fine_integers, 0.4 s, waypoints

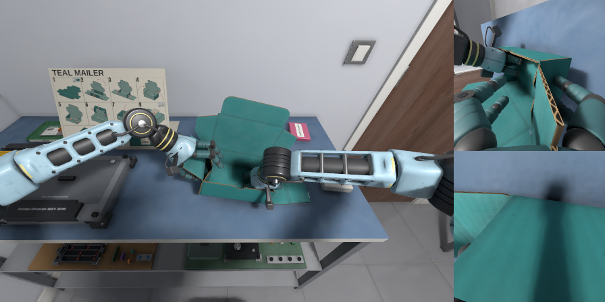R 501 -105 854, 40 2 -91, -4 100 1, 0, tips 18 -10 105, 19 4 102, -19 5 102, -19 -10 106. L 481 54 964, 2 -68 -74, -3 74 -68, 69, tips 18 43 127, 19 -42 127, -19 -42 127, -19 41 127. Base. Head 0 45. Camera 131 6 1380, 71 0 -71, 0 -100 0
50083,-10549,85436,-513,27252,181,0,1821,-1042,10532,1857,420,10209,-1857,494,10231,-1857,-1043,10645,48074,5438,96380,-539,29196,-11395,6863,1848,4297,12670,1857,-4186,12689,-1857,-4169,12688,-1857,4092,12695,0,0,0,-13,7837

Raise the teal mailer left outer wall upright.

49951,-10255,84483,-491,27235,94,0,1835,-44,9802,1857,-658,9278,-1857,-590,9435,-1857,785,8980,47970,8365,95741,-562,28796,-12193,4440,1834,1893,12468,1857,-4180,12696,-1857,-4203,12730,-1857,2633,12596,4,-30,-17,-31,7829
